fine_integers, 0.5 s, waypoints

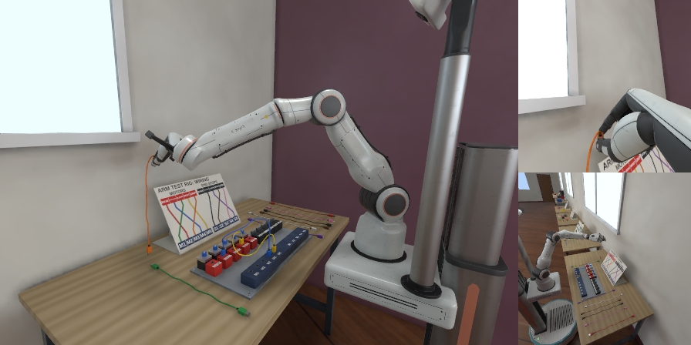R 816 294 405, 85 3 -53, 38 -74 56, 2, tips 17 50 177, 23 81 179, 10 64 88, -14 61 79, -31 59 72. Base. Camera -4 864 533, 52 -83 -19, -84 -54 2
81636,29417,40519,23200,9199,12981,152,1681,4987,17676,2254,8103,17902,958,6434,8847,-1401,6148,7935,-3106,5930,7222,0,0,0

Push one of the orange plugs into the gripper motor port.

75349,23425,33818,24541,7561,12615,0,2203,7163,17032,2604,6073,17180,959,6432,8942,-1420,6185,7902,-3036,5906,7278,-20,11,1
